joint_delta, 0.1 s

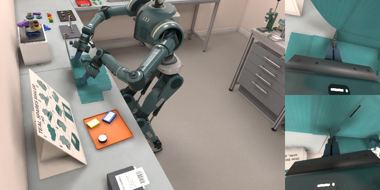R joints 58 50 -74 110 -127 53 29, 514 -134 44, 49 37 -79, -57 82 4, 2. L joints 63 35 -82 111 -149 80 76, 512 105 46, 60 -2 -80, -3 -100 0, 2. Torso joints 356. Base. Camera 641 1271 915, -32 -70 -64, -93 35 8

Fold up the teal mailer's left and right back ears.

R508491494498492525500498 L509411495437497624643498 T499 B500500500
